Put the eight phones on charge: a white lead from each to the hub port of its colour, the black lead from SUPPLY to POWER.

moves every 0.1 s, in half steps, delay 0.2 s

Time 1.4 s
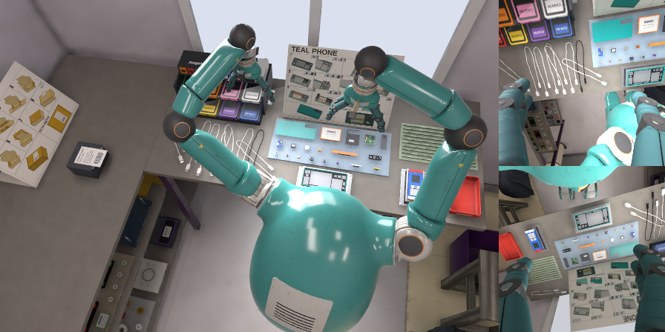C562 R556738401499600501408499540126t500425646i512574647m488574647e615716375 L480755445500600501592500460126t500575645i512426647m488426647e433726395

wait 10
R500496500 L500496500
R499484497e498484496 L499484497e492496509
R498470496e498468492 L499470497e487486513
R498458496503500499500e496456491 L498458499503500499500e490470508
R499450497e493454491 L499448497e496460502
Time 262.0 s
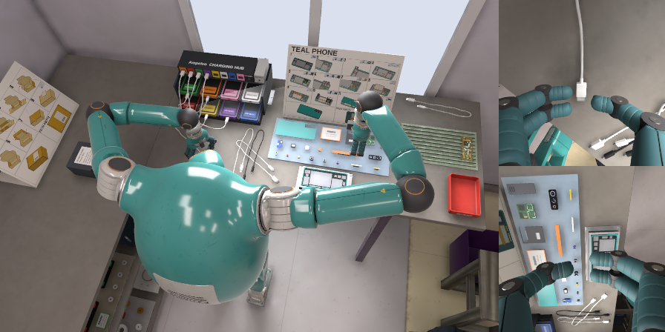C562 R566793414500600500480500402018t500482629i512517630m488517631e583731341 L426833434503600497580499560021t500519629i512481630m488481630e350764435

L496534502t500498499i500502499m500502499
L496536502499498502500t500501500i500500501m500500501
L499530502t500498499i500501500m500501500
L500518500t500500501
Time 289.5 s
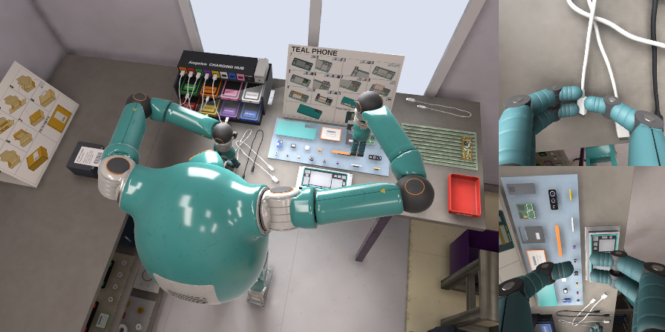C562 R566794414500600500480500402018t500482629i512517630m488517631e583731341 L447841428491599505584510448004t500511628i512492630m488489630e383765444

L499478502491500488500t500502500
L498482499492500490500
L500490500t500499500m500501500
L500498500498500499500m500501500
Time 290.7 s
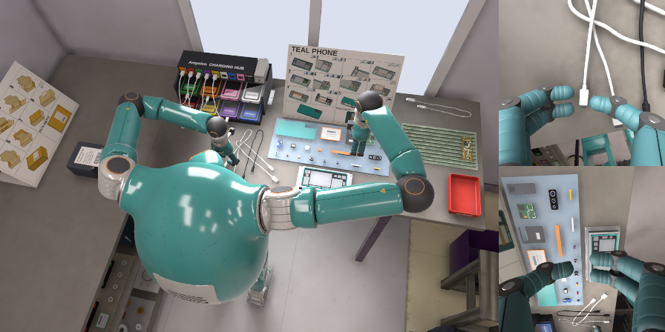C562 R566793414500600500480500402018t500482629i512517630m488517631e582731341 L448838428499600498585500447017t500518629i512483631m488484630e377764443

Lm500501500
L500504500t500499500m500500499
L500502500501500498500
hold
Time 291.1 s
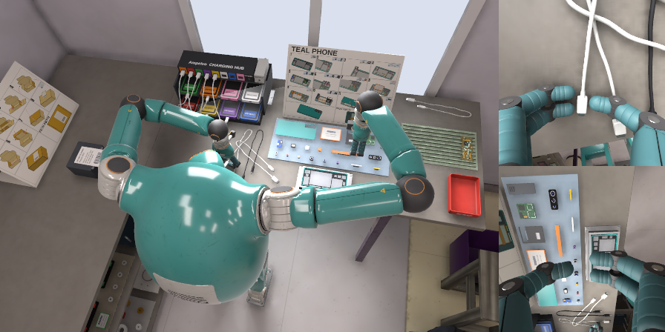C562 R566793414500600500480500402018t500482629i512517630m488517631e582731341 L448842428499600498585500448016t500517629i512484630m488484631e377767443

hold
Lt500496500i500504500m500504500
L503502499
Lt500496500m500504500
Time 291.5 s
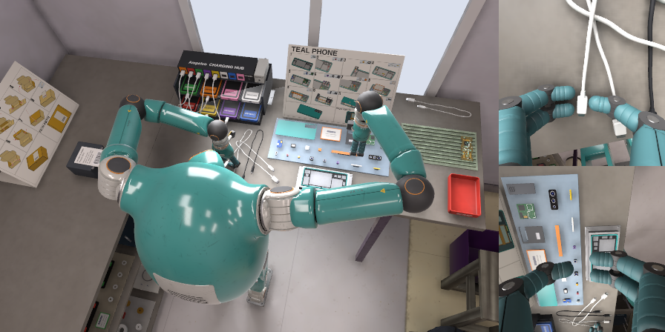C562 R566794414500600500480500402018t500482629i512517630m488517631e582731341 L448842428500600498585499448015t500516629i512484630m488484630e377767443

Lt500497500i500504501m500505500
L500502500t500502500i500504501m500499500
Li500504501
Lt500498498i500501499m500502499
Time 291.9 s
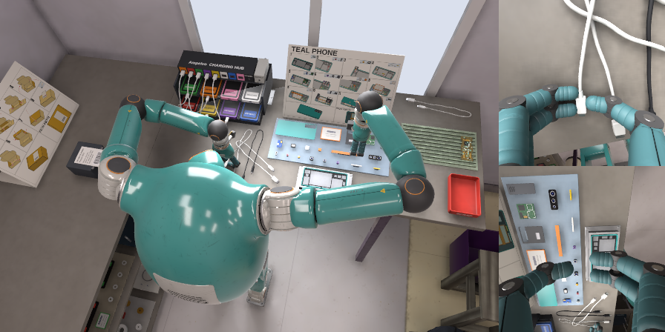C562 R566794414500600500480500402018t500482629i512517630m488517631e583731341 L448842428500600498585499448007t500513629i512489630m488488631e377767443

Lt500492496i500504497m500507497
Lt500487493i500507495m500511495
L500500500t500488493
L500490500t500489494i500508496m500510495
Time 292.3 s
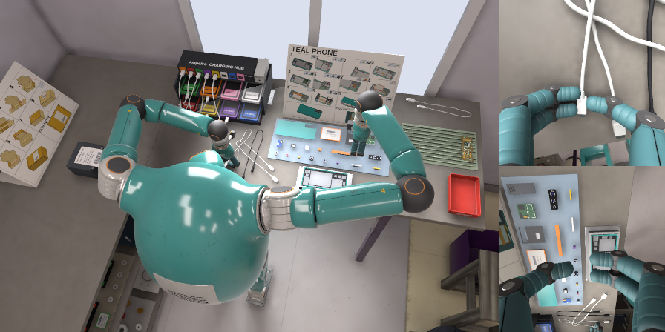C562 R566794414500600500480500402018t500482629i512517630m488517631e582731341 L448842428500600498585499448006t500512628i512491629m488488630e377767443

L500480500
L500474500m500511495
L499478502i500509495
L499488502
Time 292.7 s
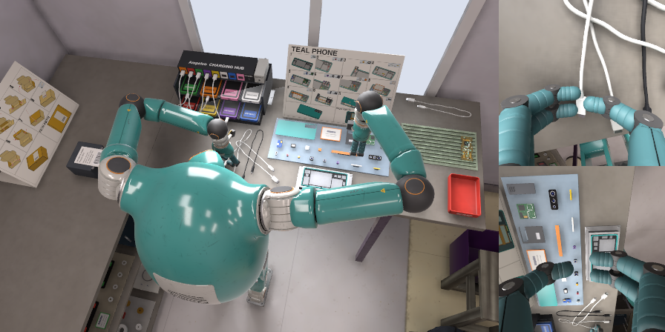C562 R566793414500600500480500402018t500482629i512517630m488517631e583731341 L448839428500600498585499448004t500510628i512491630m488488630e377766443

L500496500
hold
hold
L505496508501490503500
L510494515501476503500
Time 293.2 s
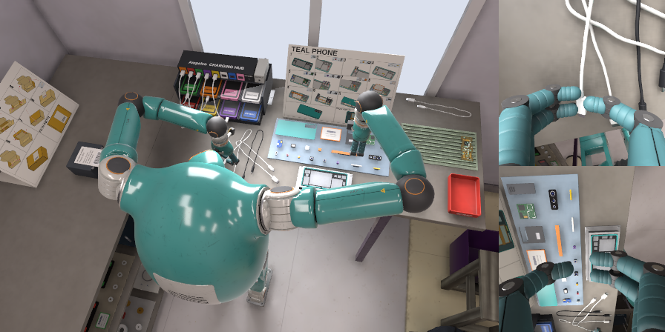C562 R566793414500600500480500402018t500482629i512517630m488517631e582731341 L448837428500600498585499448004t500510628i512491630m488488631e377764443

L513490524502460504500
L516490528501446505500
L518488529501438505500
L518490529503434507500
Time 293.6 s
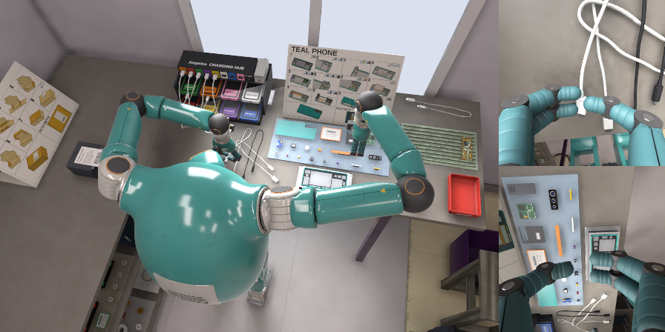C562 R566793414500600500480500402018t500482629i512517630m488517631e583731341 L450836431498600499593501463004t500510628i512491630m488488631e379764444

L516490528502434508500
L515490525500432507500
L513490524499432506500
L514490523499432506500
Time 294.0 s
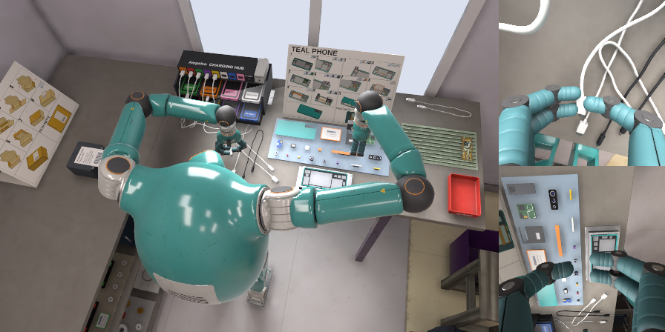C562 R566793414500600500480500402018t500482629i512517630m488517631e582731341 L454833437494600498599506512004t500510628i512491630m488488631e384764444

L513492522498432508500
L513492522497432505500
L512492523495432504500
L512490523495432504500
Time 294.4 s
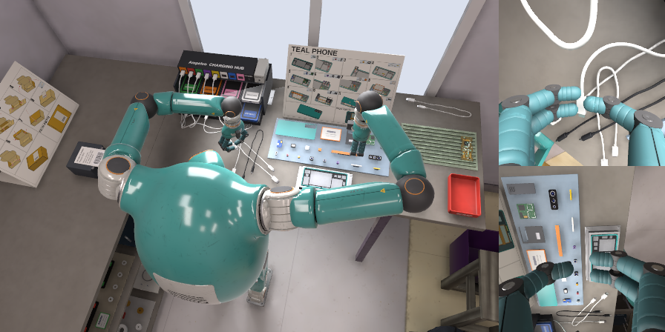C562 R566793414500600500480500402018t500482629i512517630m488517631e582731341 L457831442492599492580511559004t500510628i512491630m488488631e388765444

L511492521495434504500
L511492521493432503500
L512492523493432503500
L512490523495432501500
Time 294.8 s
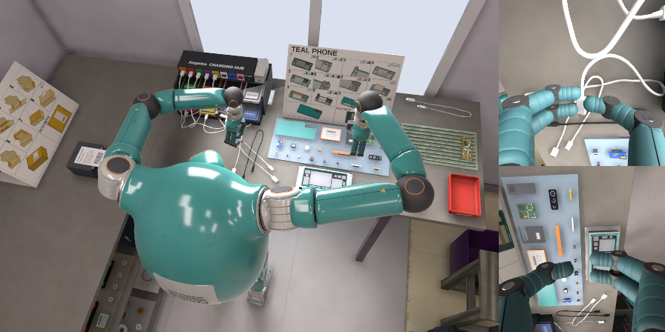C562 R566793414500600500480500402018t500482629i512517630m488517631e582731341 L459829447495599485540516590003t500510628i512491630m488488631e389766443

L510492522496432500500
L509494524494432499500
L512498523494432499500
L512504523494432499500
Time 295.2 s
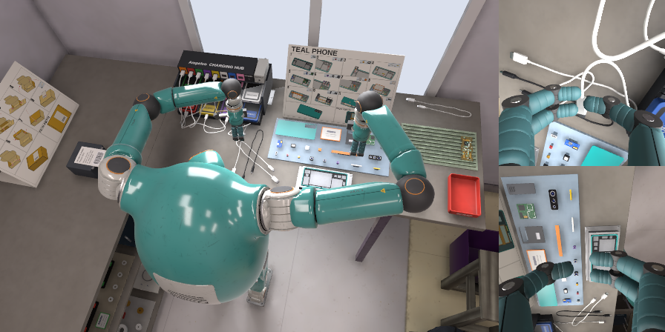C562 R566794414500600500480500402018t500482629i512517630m488517631e583731341 L462827452503598479489521597003t500510628i512491630m488488631e388767443

L513508524495432497500
L512512523495434497500
L509518524496434495500
L509522524496436495500
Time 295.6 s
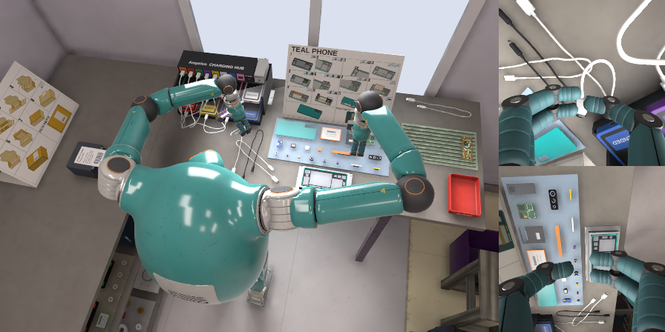C562 R566794414500600500480500402018t500482629i512517630m488517631e583731341 L465827457516597480443526578003t500510628i512491630m488488631e386769442

L508522519496442495500
L508522514499454495500
L504520512499466497500
L504514509499476497500
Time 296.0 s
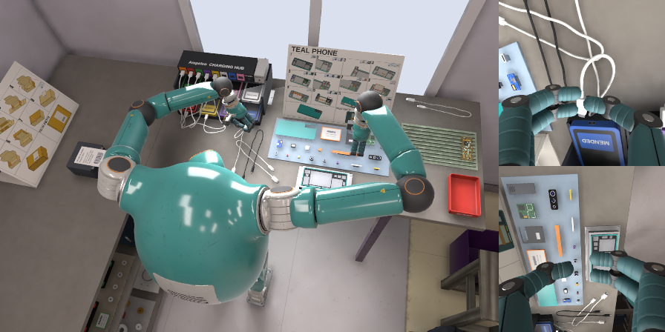C562 R566794414500600500480500402018t500482629i512517630m488517631e582731341 L467832462528595486415531542003t500510628i512491630m488488631e383773441

L504508505
L502504501500496500500
L500500500
hold
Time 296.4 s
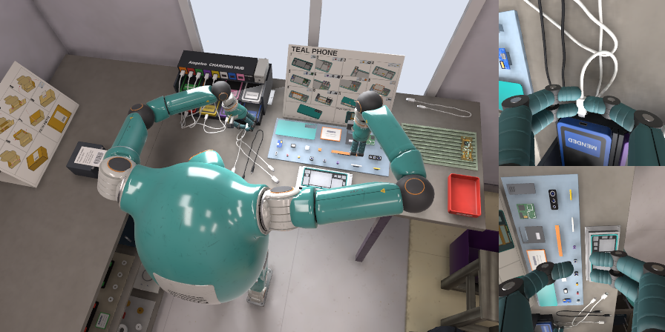C562 R566794414500600500480500402018t500482629i512517630m488517631e583731341 L468835464532594492409533525003t500510628i512491630m488488631e381776440

hold
hold
L499502509503502499500t500489494i500509495m500512494
L501502517507502497500
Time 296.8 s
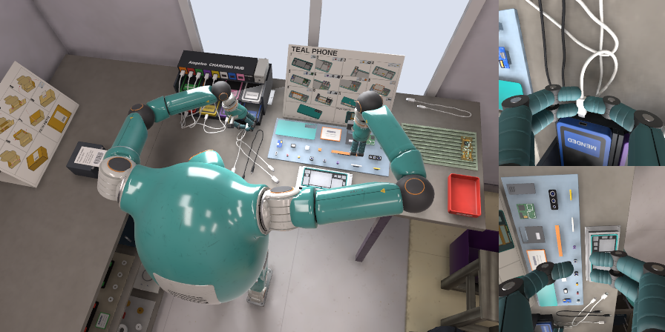C562 R566793414500600500480500402018t500482629i512517630m488517631e583731341 L468835464532595492409533524003t500510628i512491630m488488631e381776440

L501500517
L501500514
L502500513t500491495i500508496m500511495
L502498513
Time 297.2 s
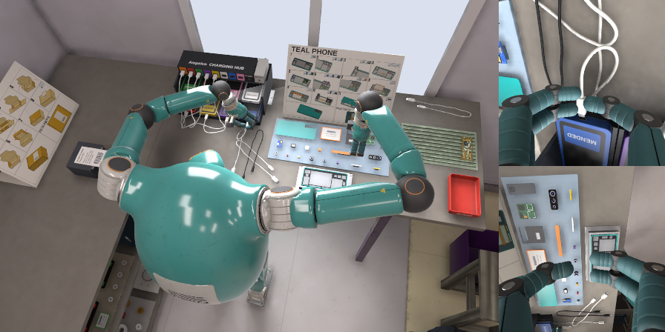C562 R566794414500600500480500402018t500482629i512517630m488517631e583731341 L468835467533594494409533526003t500510628i512491630m488488631e381776440

L501498514
L500498519t500490494i500509495m500511494
L502498524
L502498524t500489493i500510494m500512493
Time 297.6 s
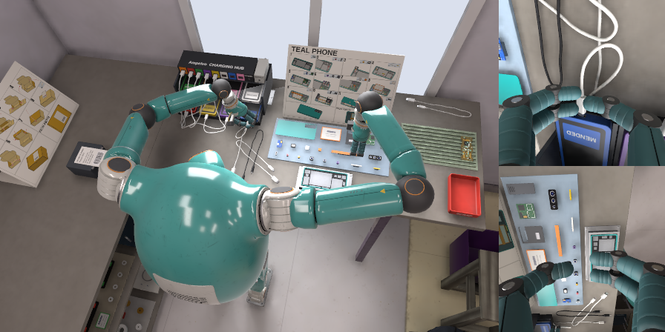C562 R566793414500600500480500402018t500482629i512517630m488517631e582731341 L469835468533594493409533526003t500510629i512491631m488489632e383776440

L501498526
Lt500488492i500511493
hold
hold
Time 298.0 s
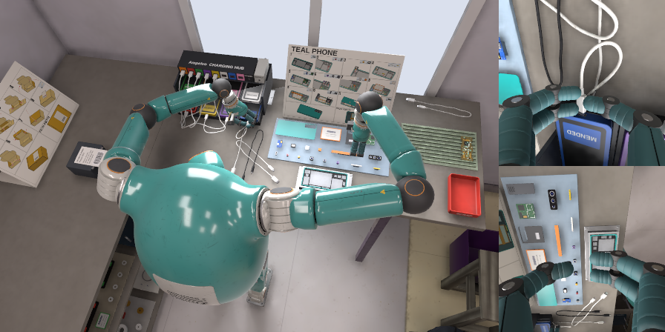C562 R566793413500600500480500402018t500482629i512517630m488517631e582731341 L469835469533594493410533527003t500510629i512491631m488489632e383776440

L500498516
L499498509
L499498506499498490500
L499498506497498482500
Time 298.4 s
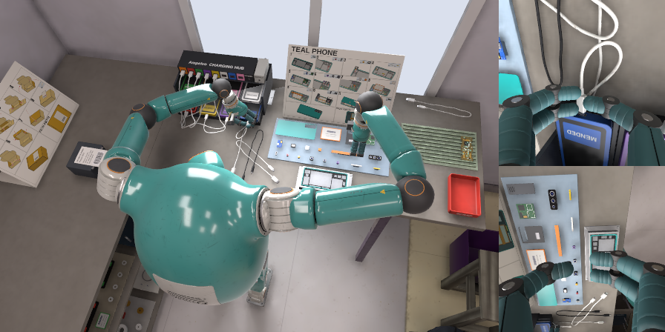C562 R566793413500600500480500402018t500482629i512517630m488517631e582731341 L469835469533594493410533527003t500510629i512491631m488489632e383776440

L499498506496498479500
L500498504496498476500
L500500504494500478500
L500500504497500482500
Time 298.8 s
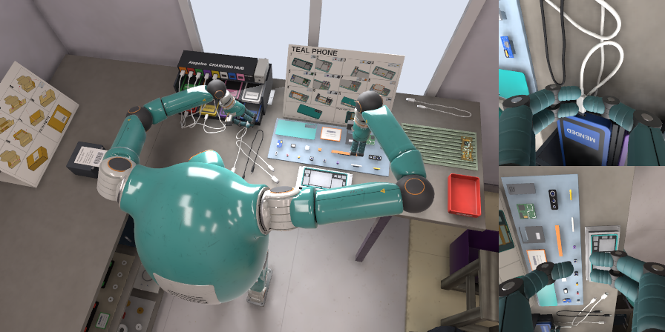C562 R566793414500600500480500402018t500482629i512517630m488517631e583731341 L469835468543590492413543525003t500510629i512491631m488489632e378779438

hold
L500498504500500496500
hold
hold
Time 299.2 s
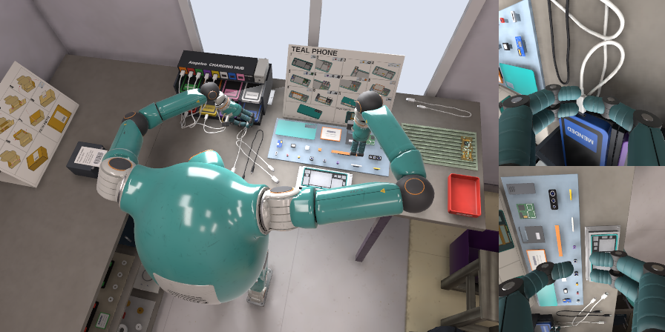C562 R566793414500600500480500402018t500482629i512517630m488517631e583731341 L469835468553584490419554524003t500510629i512491631m488489632e374782436

hold
L501498510498500496500
L500498512498500492500
L501498514499498490500
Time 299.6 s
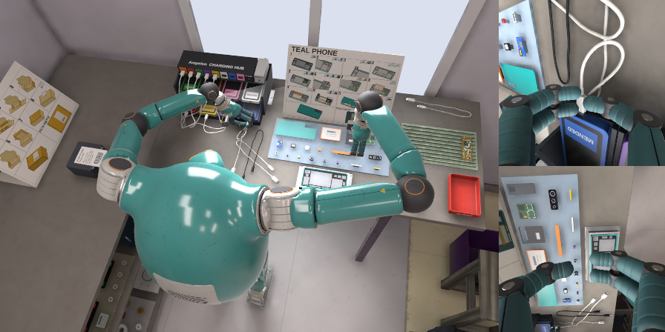C562 R566793414500600500480500402018t500482629i512517630m488517631e583731341 L469835468554583489420555524003t500510629i512491631m488489632e374783436

L501498517499498490500
L501496517501498491500
L500496516501498491500
hold
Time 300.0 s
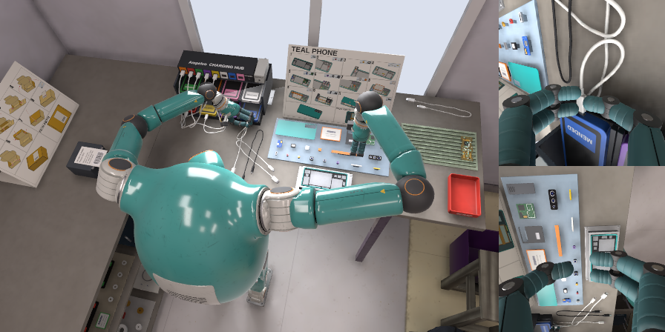C562 R566793414500600500480500402018t500482629i512517630m488517631e582731341 L469835469559579487424561522003t500510629i512491631m488489632e373784435

L501496517m500513492
L501496517502498501500
L501496517503498507500
L502498513503500507500
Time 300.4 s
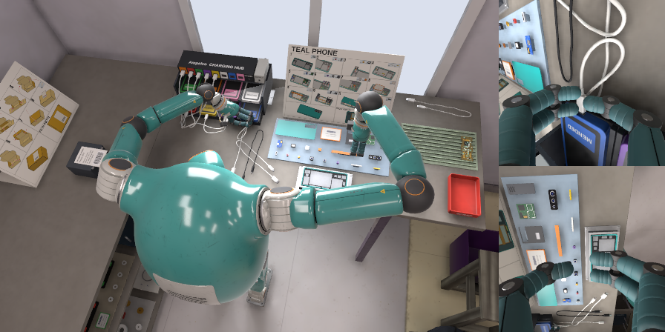C562 R566793414500600500480500402018t500482629i512517630m488517631e583731341 L469835469562578487425563522003t500510629i512491631m488489632e372785434

L500496512502500504500
hold
L500498512
L500498512502498501500
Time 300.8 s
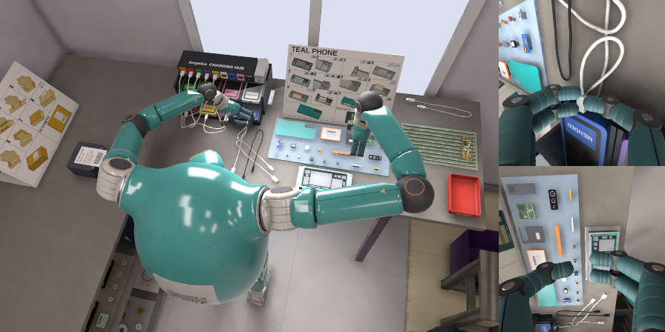C562 R566793414500600500480500402018t500482629i512517630m488517631e583731341 L469835470559580488423560523003t500510629i512491631m488489632e373784435

hold
hold
L501500503500500500500
hold
hold
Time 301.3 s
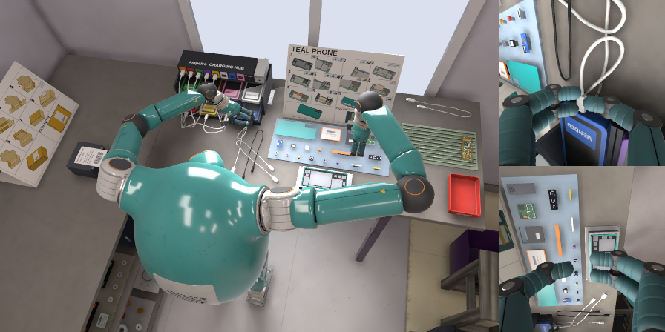C562 R566793414500600500480500402018t500482629i512517630m488517631e583731341 L469835470558580488423559523003t500510629i512491631m488489632e373784435

L499500502
L500500500
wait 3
Rt500502500m500499500 Li500510494
Lt500494497i500505498m500506497
Rt500504498i500498499m500498499 Lt500501500i500500501m500500501
Rt500501500i500499500m500499500 Lt500502500i500498500m500498500
Rt500502499i500498499m500498499 Lt500503500i500497500m500497500
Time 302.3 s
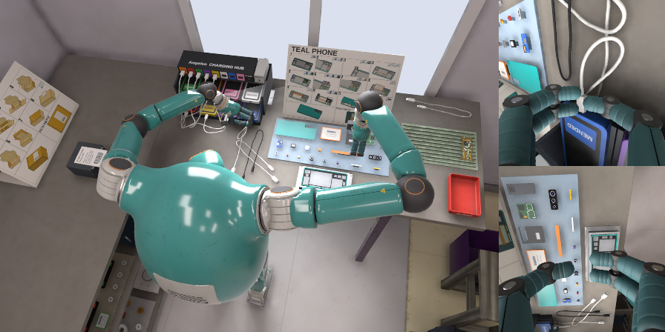C562 R566794414500600500480500402017t500483629i512517630m488516631e583731341 L469835470558580488423559523003t500510629i512491631m488489632e373784435

Rt500503499i500497499m500497499 Lt500504500i500495500m500495500
Rt500504498i500497499m500496499 Lt500506500i500494499m500495499
Rt500499501i500501501m500500501 Lt500504500
Rt500500501i500499500m500499500
